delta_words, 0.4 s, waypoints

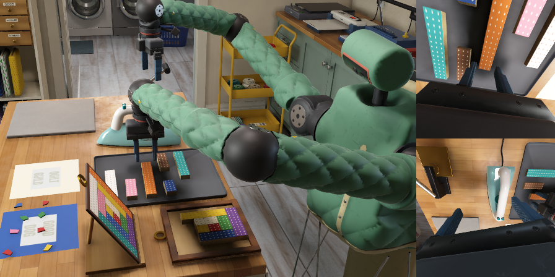R -175 534 1519, 0 100 0, 46 0 -89, 110. L -169 722 1268, 0 100 0, -98 0 -20, 41. Camera 1669, 1 46 89, 100 -3 0

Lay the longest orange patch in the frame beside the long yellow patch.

R right 0 L down 19 tipleft 1
